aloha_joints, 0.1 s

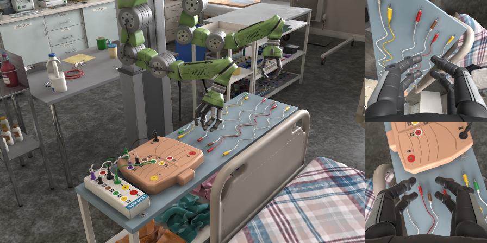R joints -13 -14 80 37 95 142 -37, 492 -221 112, -4 -49 -87, -97 22 -7, 38, tips 18 -27 147, 18 27 146, -18 27 146, -18 -27 146. L joints 25 -19 86 48 84 -150 -109, 486 291 168, 15 -31 -94, 90 43 0, 17, tips 18 17 147, 18 -16 147, -18 -17 146, -18 17 147. Torso joints 732. Base. Camera 1345 -1235 855, -61 63 -48, 73 68 -3
[0.436, -0.335, 1.509, 0.838, 1.461, -2.617, -1.896, 0.14, 0.018, 0.017, 0.147, 0.018, -0.016, 0.147, -0.018, -0.017, 0.146, -0.018, 0.017, 0.147, -0.230, -0.244, 1.391, 0.648, 1.650, 2.482, -0.651, 0.30, 0.018, -0.027, 0.147, 0.018, 0.027, 0.146, -0.018, 0.027, 0.146, -0.018, -0.027, 0.146, 0.732, 0.000, 0.000, 0.000]

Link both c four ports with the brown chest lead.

[0.437, -0.336, 1.510, 0.837, 1.463, -2.617, -1.896, 0.13, 0.018, 0.017, 0.147, 0.018, -0.016, 0.146, -0.018, -0.017, 0.146, -0.018, 0.017, 0.147, -0.400, -0.066, 1.225, 0.427, 1.414, 2.490, -0.559, 0.30, 0.018, -0.026, 0.147, 0.018, 0.026, 0.146, -0.018, 0.026, 0.146, -0.018, -0.027, 0.146, 0.732, 0.000, 0.000, 0.000]
